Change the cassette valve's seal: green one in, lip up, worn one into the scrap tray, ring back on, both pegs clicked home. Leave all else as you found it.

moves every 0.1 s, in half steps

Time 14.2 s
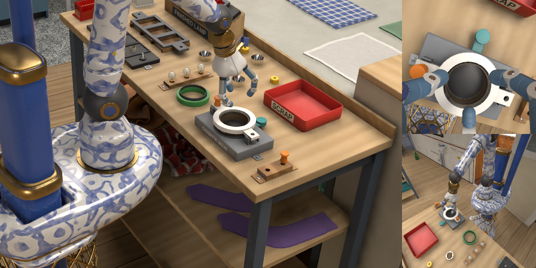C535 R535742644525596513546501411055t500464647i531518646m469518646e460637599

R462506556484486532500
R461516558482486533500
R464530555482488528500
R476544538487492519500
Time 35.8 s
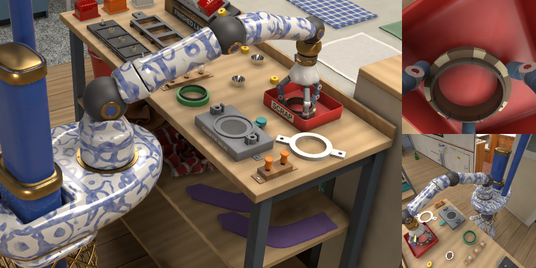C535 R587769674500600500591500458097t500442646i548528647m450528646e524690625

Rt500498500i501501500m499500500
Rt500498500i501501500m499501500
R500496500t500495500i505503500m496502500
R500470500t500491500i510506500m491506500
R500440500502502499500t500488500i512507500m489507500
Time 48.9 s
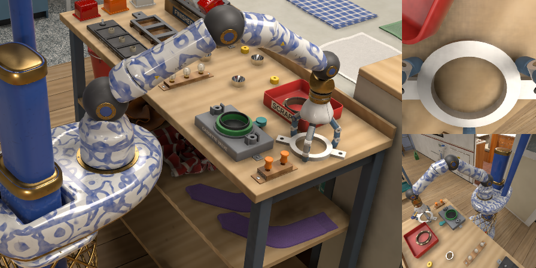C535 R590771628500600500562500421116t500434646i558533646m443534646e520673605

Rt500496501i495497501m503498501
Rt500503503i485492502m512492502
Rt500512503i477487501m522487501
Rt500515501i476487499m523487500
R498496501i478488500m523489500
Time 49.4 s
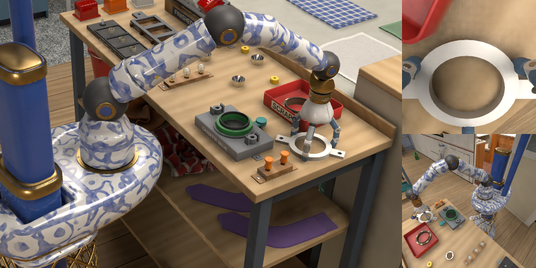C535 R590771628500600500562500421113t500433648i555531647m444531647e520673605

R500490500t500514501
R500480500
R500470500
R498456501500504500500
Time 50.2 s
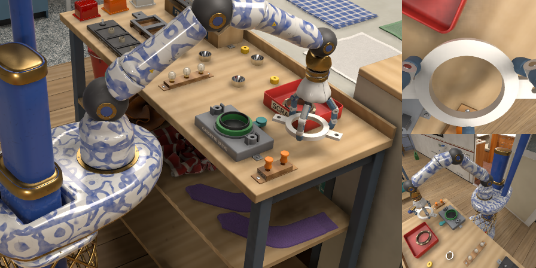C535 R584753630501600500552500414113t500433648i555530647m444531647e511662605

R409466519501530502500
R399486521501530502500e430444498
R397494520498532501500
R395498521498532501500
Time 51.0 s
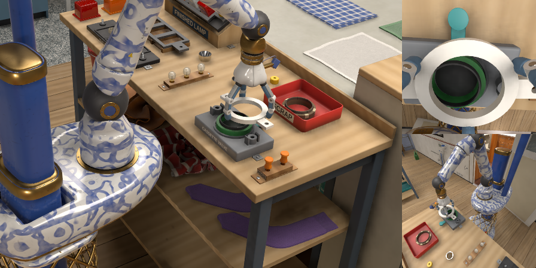C535 R541750638501600500510500401113t500433648i555530647m444531647e481643606

R464534508501510502500
R486526502
hold
R500500500
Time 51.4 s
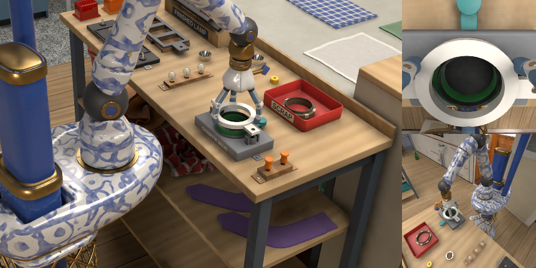C535 R536755639500600500506500400113t500433648i555530647m444531647e480642607

hold
hold
hold
R501502497
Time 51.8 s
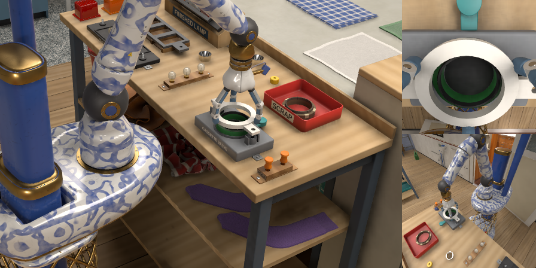C535 R536755639500600500506500400113t500433648i555530647m444531647e481643607

R503504496
R501508497
R499510498
R500510500
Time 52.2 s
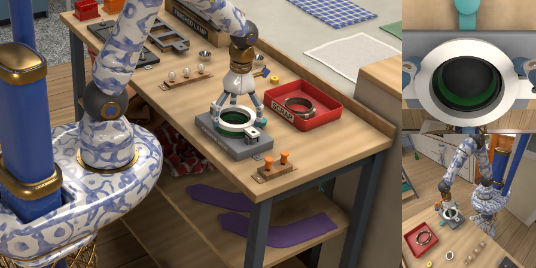C535 R536757639500600500506500400113t500433648i555530647m444531647e482643607

R500508500
R500510500
R500514500
hold
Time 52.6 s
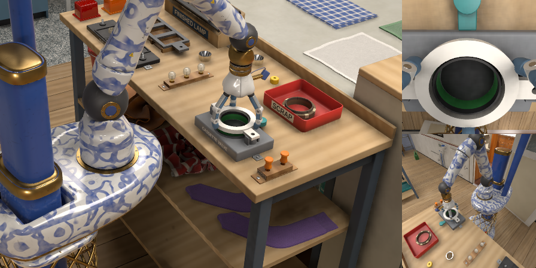C535 R536759639500600500506500400113t500433648i555531647m444531647e483643607

hold
R501502502t500510501i483492500m517491501
R501498502t500503501i494497501m506497501
R501498502t500499500i501500500m499500500
Rt500499500i501500500m499500500
R500498500t500498500i502501500m499501500
Rt500498500i502501500m499501500
R502492499500502500500t500495499i506503500m496503500
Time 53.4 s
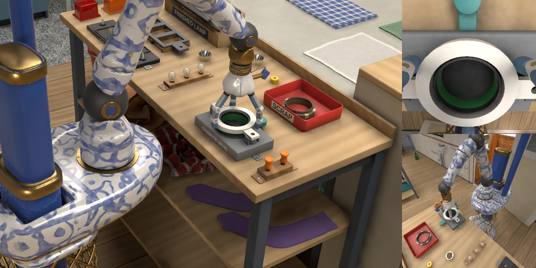C535 R536758639500600500506500400119t500430648i557532647m441533647e482643607

R502486499t500493499i509505500m492505500
R500474500m494504499
R500466500i504503500
R500476500m499501500
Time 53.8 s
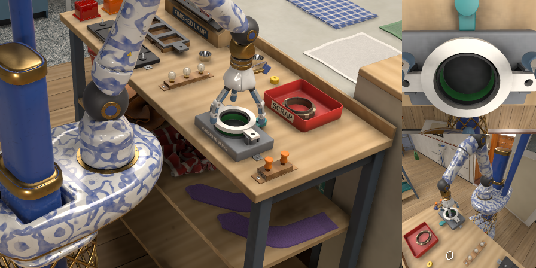C535 R536753639500600500505500400136t500423647i566537647m435537647e479642606

Ri500501500
hold
hold
R501476493505498491500t500504500i499499500m502499500
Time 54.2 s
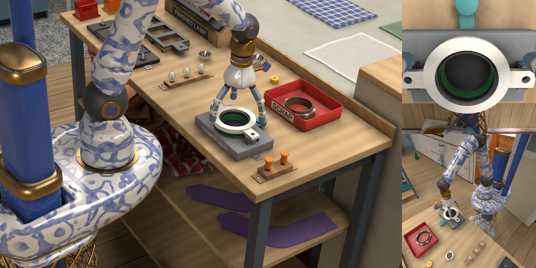C535 R536752639500600500505500400137t500423647i566538647m434538647e479642606

R504456485508496481500t500509500i494497500m507496500
R507456472510494473500t500512500i491495500m510495500
R515468462510494469500i491495499m509495499
R519482456511494466500t500506499i492495499m509495499
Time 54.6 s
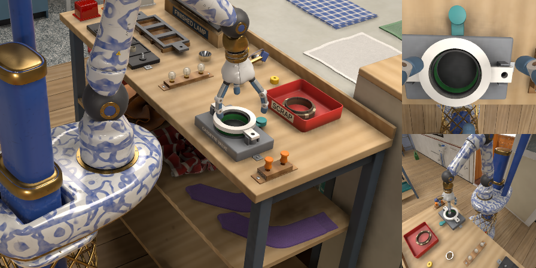C535 R539744633518598508509506401115t500435647i557533647m443533647e466638600

R520488453508494465500t500504500i491495500m510495500
R519494451503494465500t500505500i490494500m511494500
R522498448501494464500t500507500i490494500m511494500
R527500436494492469500t500508500i490494500m510494500
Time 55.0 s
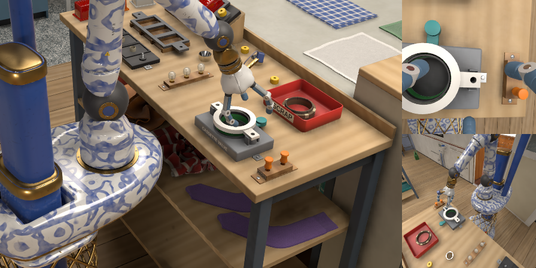C535 R544742623543590513516507401093t500441647i546526647m456526646e456637596

R534500427487492482500t500508500i490494500m510494500
R535502428483492501500t500508500i490494500m510494500
R533504438483494519500t500508500i491495500m504497500
R532510445485494529500t500510500i495497500m504497500
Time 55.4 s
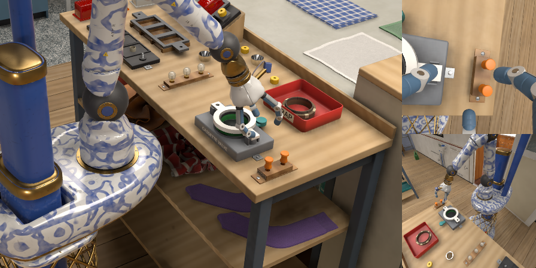C535 R552742608543590506522496402069t500452647i534520647m466520647e460637596

R528516451488494535500t500512500i497498500
R522524458492494535500t500502500i496498499m505498499
R519532465495494536500t500506499i489494497m512494497
R517542474495496536500t500504500i499500500m501500500
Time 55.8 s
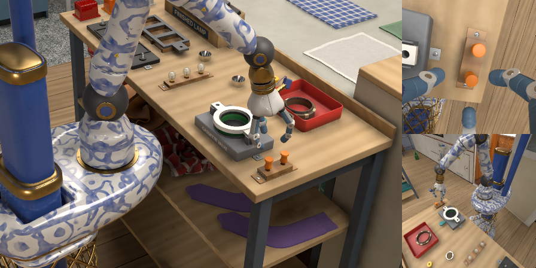C535 R556747599522598502527496404058t500460647i530517646m470518646e477641597

R514552482496496533500t500508499i495497499m505497499e589536496
R506556490498496523500t500501500i505503501m495503501
R501552497501498511500m496502501
R499532503500498504500
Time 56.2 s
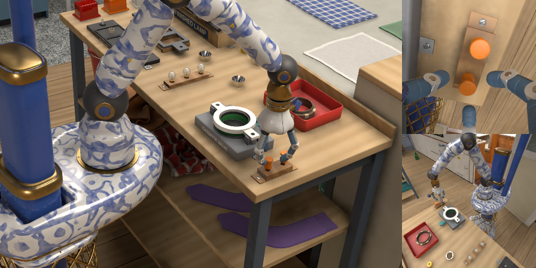C535 R557760596500600500531500405052t500465646i529517646m471517646e493647596

hold
R500500500
hold
R500502500t500502500i498499500m502499500
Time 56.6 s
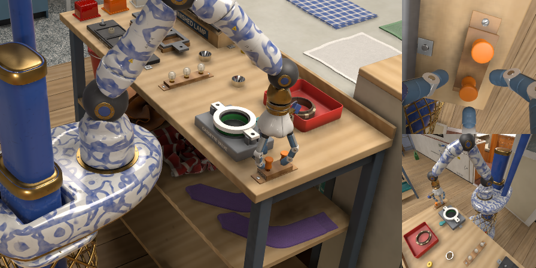C535 R557761596499600500531500405055t500464646i531518646m470518646e494648597

R499510498t500507500i493496500m507496500
R498518496t500511500i490494500m510494500
R497514499t500511500i490494500m510494500
Rt500511500i490494500m510494500
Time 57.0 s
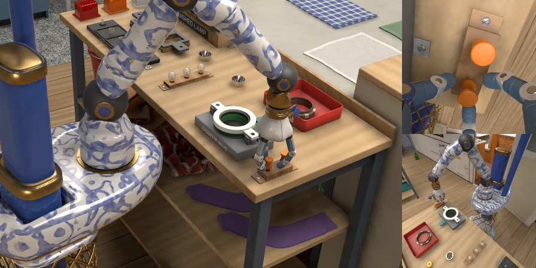C535 R557764596499600500531500405035t500475646i522513646m478513647e495649596

R500500500t500511500i490494500m510494500
Rt500502500i497498499m504498499
Rt500509496i487493493m513493493
Rt500503500i497498500m503498500
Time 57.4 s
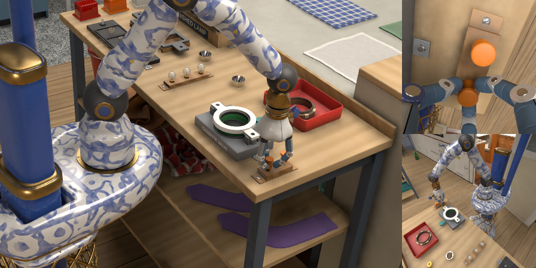C535 R557764596500600500531500405015t500483645i513507645m488507645e495649596

Rt500505499i494497498m506496498
Rt500513494i485491491m515491491
R500496500t500520487i475485481m525485480
R500492500t500520488m524486481
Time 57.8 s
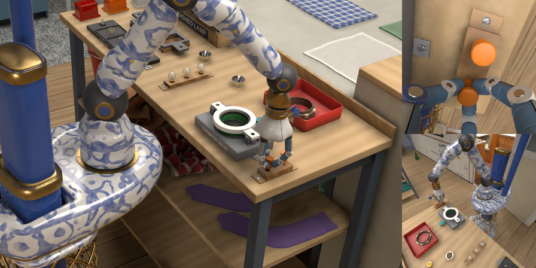C535 R557764596500600500531500405010t500486645i511507645m490506645e495649597

R500486500
R500480500m523486483
R500474500
R500470500
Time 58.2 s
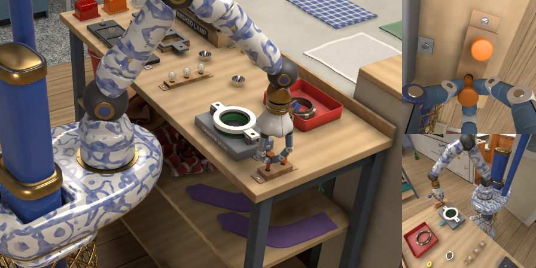C535 R557760596500600500531500405009t500486645i511506644m490506644e493647596

R497460504
R494448512500498500500
R483442535500494500500
R470444558500492500500
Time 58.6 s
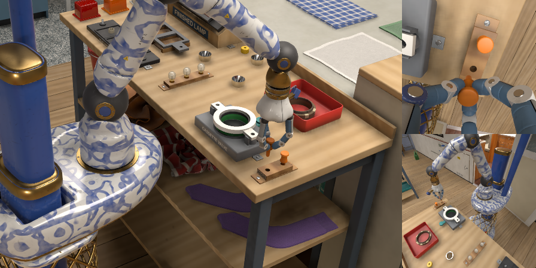C535 R555749599500600500533500406009t500486645i511506644m490506644e486644597

R461462576500490500500
R456482585500490500500
R453494588501490502500
R454498590501488502500
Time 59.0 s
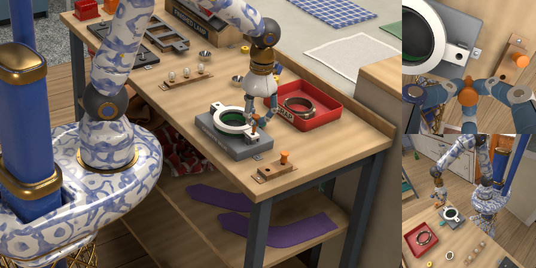C535 R546744617500600500540500409009t500486645i511506644m490506644e477641601

R454500590501488502500
R454500590501488502500
R454500590500488500500
R454500590502490499500
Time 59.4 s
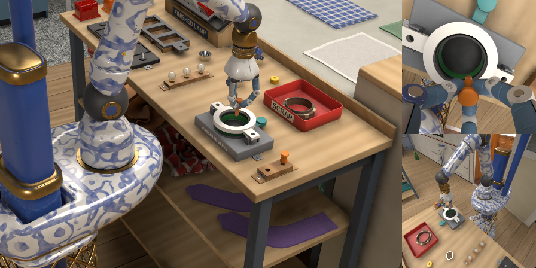C535 R535744637500600499549499413009t500486645i511506644m490506644e473640604

R453502588503490501500
R456504585501492502500
R467514566500494500500
R478520543502496499500
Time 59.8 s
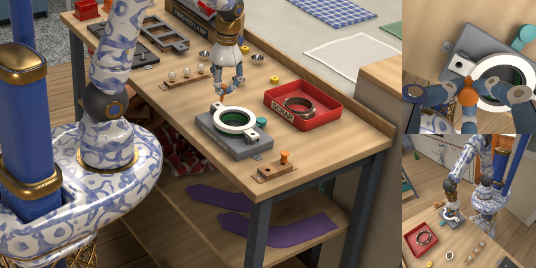C535 R526745654500600499554499416009t500486645i511506644m490506644e473641609

R490514520
hold
hold
hold
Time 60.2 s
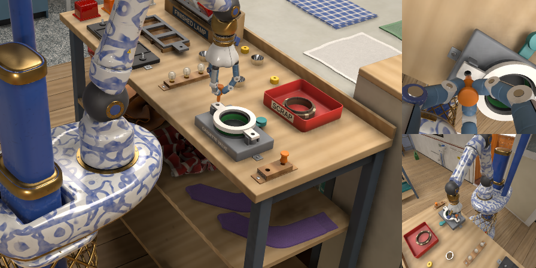C535 R524747657500600500554500416009t500486645i511506644m490506644e474641610

hold
R496508497504498500500
R496518495508498498500
R497522495
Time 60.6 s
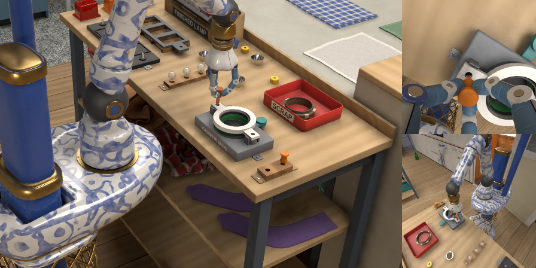C535 R524749656501600503555502417009t500486645i511506644m490506644e474641610

R499522498504500498500
R500524500
R500524500
R498526501
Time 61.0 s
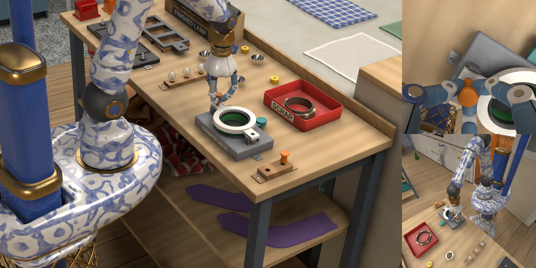C535 R524754656501600505555503417009t500486645i511506644m490506644e475641611

R500528500
R499530498i478485483m522487484
R500532500i477487483m523487483
R500522500
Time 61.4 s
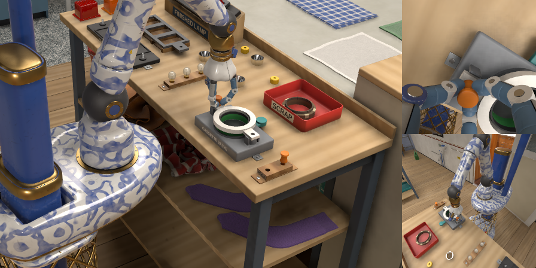C535 R524757656502600505555503417009t500486645i510506644m490506644e477642612

R500520500
R500512500
R500504500
R500502500
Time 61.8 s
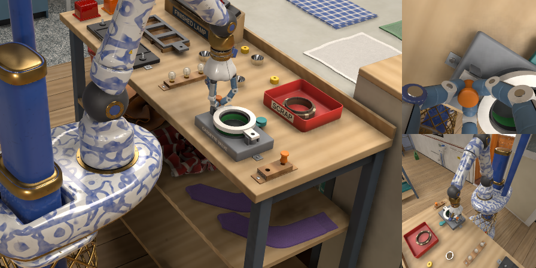C535 R524756656501600505555503417009t500486645i511507644m490507644e476642611

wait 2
R500502500t500510495i488493493m512492493
R500500500t500500499i499500500m501500500
Rt500499500i501500500m499500500
Rt500499500i501500500m499501500
Rt500499500i501501500m499501500
Rt500498500i502501500m498501500
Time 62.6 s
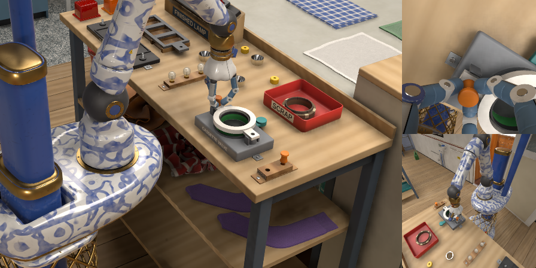C535 R524756656501600505555503417014t500484645i513508645m488508645e476642611

Rt500489501i509505501m490505501
R500496500t500484501i515508501m484508501
R500472500500502500500t500484501i515508501m484509501
R503446496503504496500i510506501m489506501
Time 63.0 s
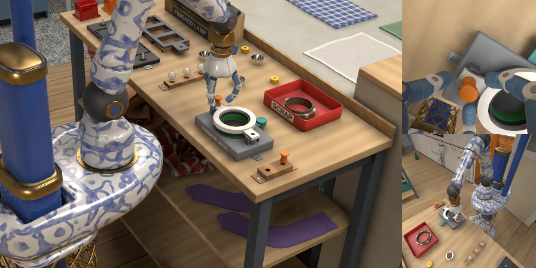C535 R524754656501600505555503416044t500469646i525515646m475515646e475642611

R515440480509510487500
R526448461515514480500i503501501
R533464453518516476500
R536480450517518474500
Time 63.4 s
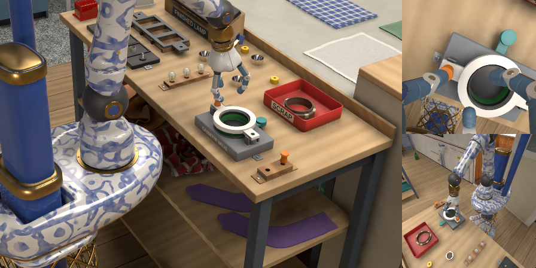C535 R529743650515598514547505412055t500464646i531518647m470518646e464638602

R538494449516518473500
R538500449516518473500
R538500449514520473500
R539500446512522474500
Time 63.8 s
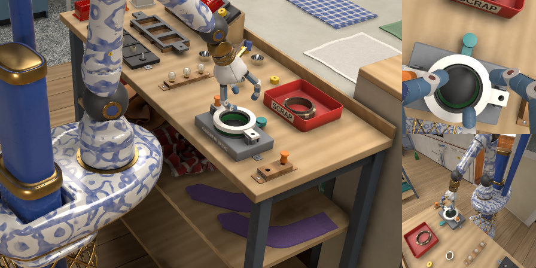C535 R540742637539589522534508406055t500464646i531517647m470518646e457637597

R545502441509524478500
R553502433505526487500
R556502431500528500500
R557500433496528511500
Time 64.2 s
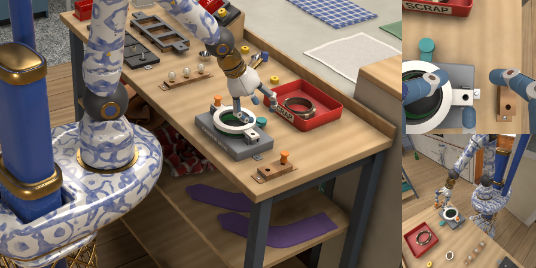C535 R550742625549586517518510402055t500464646i531517647m470518646e459637597

R551500440494526520500
R547500445495522527500
R542504449495520531500
R541510452495518531500
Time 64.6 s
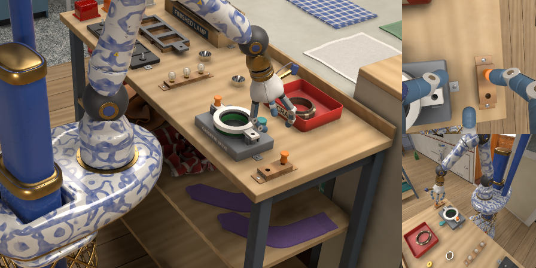C535 R561743611531595506497507400055t500464646i531517647m470518646e472639599

R538520458495518531500e580526502
R535532461495518531500
R528548471497516530500
R522560481498514529500
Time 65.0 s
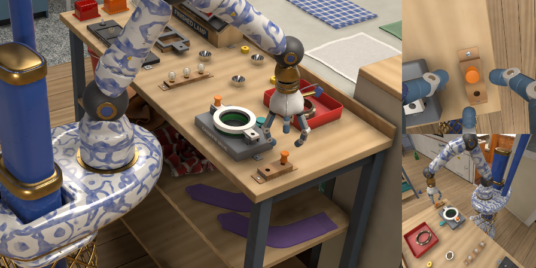C535 R567751604508600501484502401055t500464646i531517647m470518646e490646600

R512562488499510521500
R505556496499506512500
R498532501
R498512501
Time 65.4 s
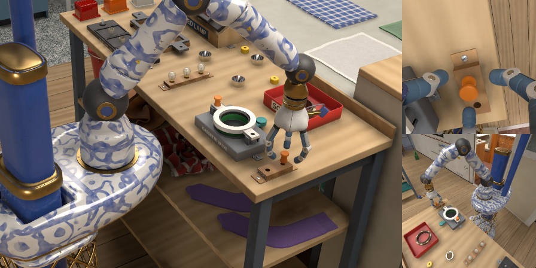C535 R568761603499600500480500402055t500464646i531517647m470518646e501653601

hold
hold
R501508502t500502500i497499500m502499500
R498518501t500508500i492496500m506496500
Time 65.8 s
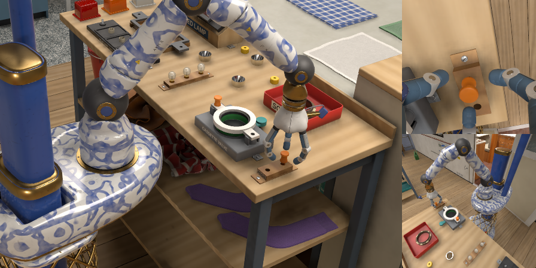C535 R568762603500600500480500402053t500466646i530517647m471517646e501653601

R500514500t500511500i489494500m510494500
R500504500t500511500i489494500m510494500
Rt500511500i489494499m510494500
Rt500511500i490494499m510494500
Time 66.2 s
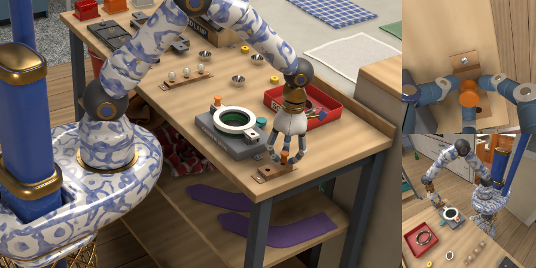C535 R568764603500600500480500402024t500480646i517510647m482510647e502654601

Rt500504500i495497500m504498500
Rt500505500i496498500m504497500
Rt500503499i496498498m504497498
Rt500511495i487493493m513492493
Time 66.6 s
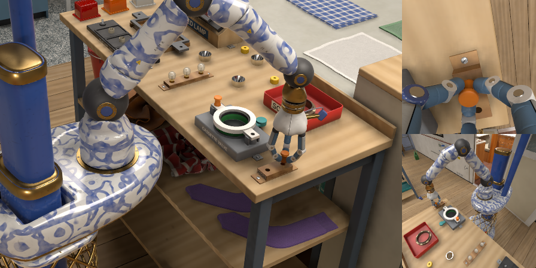C535 R568764603500600500480500402014t500485646i512507646m486508647e502654601

R500496500t500517490i479488485m522487485
R500490500t500521487i474485480m527485480
R500484500t500520488i475486481
R500480500
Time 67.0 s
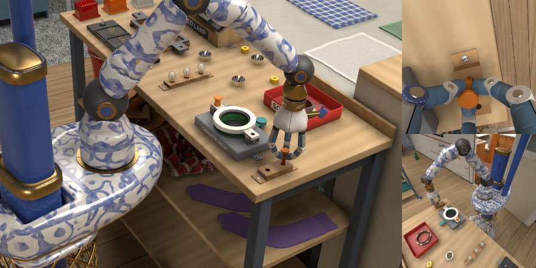C535 R568761603500600500480500402009t500487645i510506645m488507645e501653601

R500476500
R500470500500502500500
R497456504500506500500
R489444510500508500500
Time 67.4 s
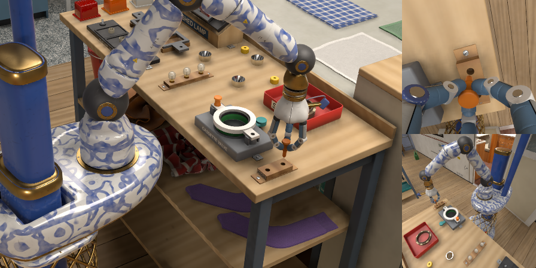C535 R568753604500600500477500403009t500487645i510506645m488507645e498651601

R469440528500516500500
R448444549498522501500
R429466565498524501500
R426492568500524500500
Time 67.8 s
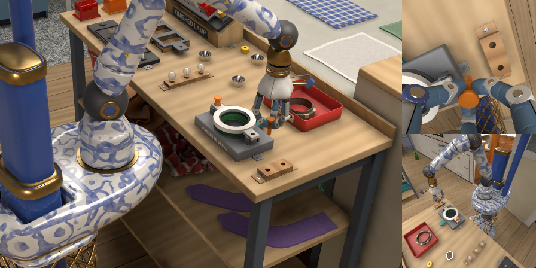C535 R555744615501600500462500407009t500487645i510506645m488507645e485644604

R440512555501520502500
R458520538501512502500
R481516520
hold
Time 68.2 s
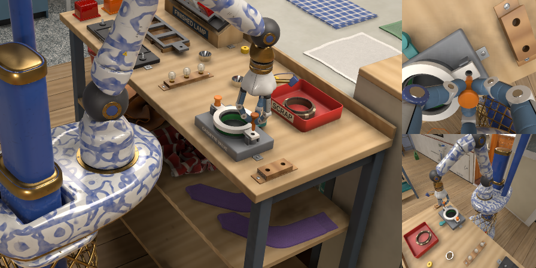C535 R548747622500600500455500411009t500487645i510506645m488507645e480642605

hold
hold
R499508498502500504500
R499518498503500505500
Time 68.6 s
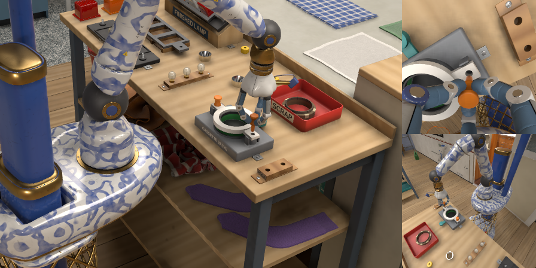C535 R547748622498600501455500411009t500487645i510506645m488507645e481643605

R502522499
R502522499
R500522500
R500524500
